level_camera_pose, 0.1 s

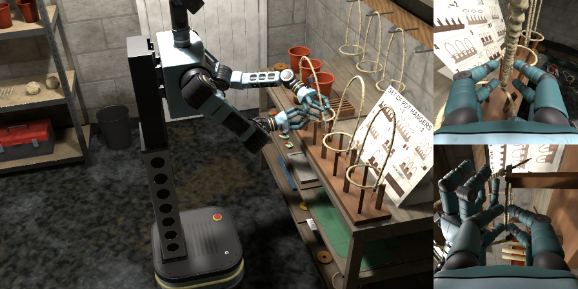R 312 1051 1621, 98 -14 16, 14 99 2, 4, tips 19 -10 131, 19 10 131, -19 9 131, -19 -9 131. L 372 1000 1570, 55 31 -78, -79 -12 -60, 23, tips 19 20 131, 19 -20 131, -19 -20 131, -19 20 131. Base. Camera 1931, -4 59 81, 100 7 0
R578763655598486516514599502004t500500500i500500500m500500500r500500500 L593750643555531422421488440023t500500500i500500500m500500500r500500500 B500500500

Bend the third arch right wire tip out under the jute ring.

R578763655597486518514599502000t500504498i500495498m500495498r500504498 Lm500499500
